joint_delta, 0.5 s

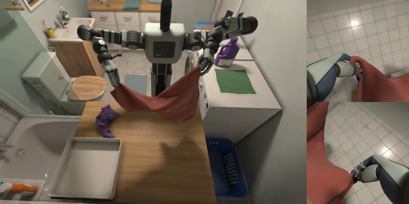R joints 150 74 60 121 40 -1 -63, 511 -229 1311, 49 26 -83, 73 41 55, 0, tips 6 39 102, 17 38 104, 2 48 108, -11 38 103. L joints 155 60 67 129 48 11 1, 479 132 1372, 43 -59 -68, -89 -15 -44, 0, tips 19 -58 94, 16 -69 108, 5 -29 100, -10 -56 103. Torso joints 839. Base. Camera 983 -41 1821, -58 -2 -81, -4 100 0

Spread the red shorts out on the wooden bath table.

R419498451543436554460500t512535475i498479486m503480489r500500500 L501379621369626475400500t499487488i501514499m500504498r500500500 B500500500
